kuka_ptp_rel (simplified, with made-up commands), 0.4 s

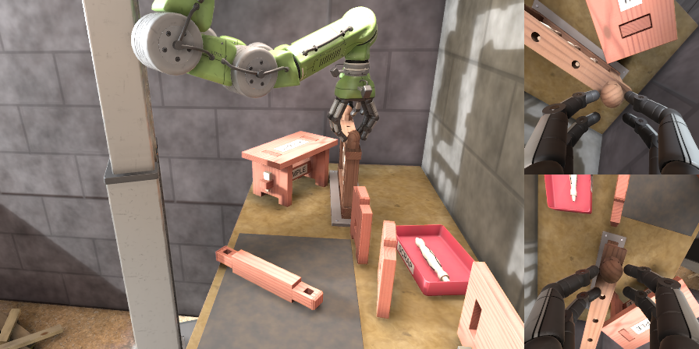R joints -18 -38 95 53 126 141 -31, 424 -89 235, 0 0 -100, -99 10 0, 34, tips 19 -25 146, 18 25 147, -18 25 147, -18 -24 147. L joints -6 2 59 53 117 151 46, 543 148 234, 0 0 -100, -22 98 0, 35, tips 18 26 147, 18 -25 147, -18 -25 147, -18 25 146. Torso joints 828. Base. Camera -31 -977 534, 22 90 -39, 97 -25 -2

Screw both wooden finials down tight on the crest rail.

R: PTP_REL {A1 0.24, A2 -1.09, A3 -3.57, A4 7.72, A5 -5.91, A6 7.47, A7 -55.33}
R: GRIP(34.2)
L: PTP_REL {A1 1.26, A2 -4.22, A3 6.24, A4 -2.11, A5 0.18, A6 -0.09, A7 48.06}
L: GRIP(34.2)
SET_torso({t1 -5.6})
